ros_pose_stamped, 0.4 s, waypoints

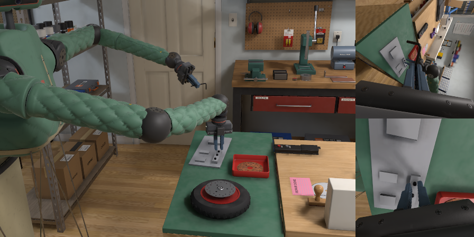R 823 230 46, 0 0 -100, 98 20 0, 15. L 717 531 252, 63 -61 -48, 29 -40 87, 4. Base. Camera 798 -1341 809, -9 93 -37, 100 9 -4
right_pose: {position: {x: 0.8226, y: 0.2304, z: 0.0460}, orientation: {x: 0.634, y: 0.773, z: 0.001, w: 0.000}}
right_gripper: {position: 0.0146}
left_pose: {position: {x: 0.7167, y: 0.5307, z: 0.2517}, orientation: {x: 0.806, y: 0.303, z: 0.219, w: 0.458}}
left_gripper: {position: 0.0043}
base: {forward: 0.0000, left: 0.0000, turn_left: 0.000}

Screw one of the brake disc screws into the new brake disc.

right_pose: {position: {x: 0.8224, y: 0.2306, z: 0.0345}, orientation: {x: 0.635, y: 0.772, z: 0.002, w: 0.000}}
left_pose: {position: {x: 0.7172, y: 0.5315, z: 0.2514}, orientation: {x: 0.806, y: 0.303, z: 0.220, w: 0.458}}
left_gripper: {position: 0.0000}
base: {forward: 0.0001, left: 0.0000, turn_left: 0.000}
